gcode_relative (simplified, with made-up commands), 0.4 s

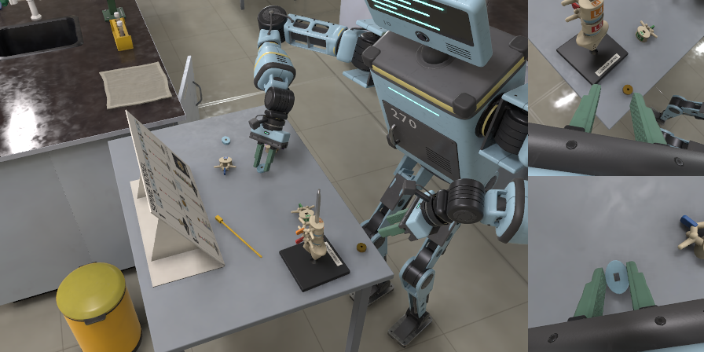R 460 -280 45, 47 17 -87, 35 -94 0, 27. L 448 199 179, 23 -63 -74, -94 -34 -1, 38. Base. Camera 1137 655 1057, -44 -60 -67, -80 61 -2

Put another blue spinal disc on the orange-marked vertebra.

T1 G91 G1 X18.3 Y60.1 Z54.9 A0.2 B-0.1 C10.8 S0.0
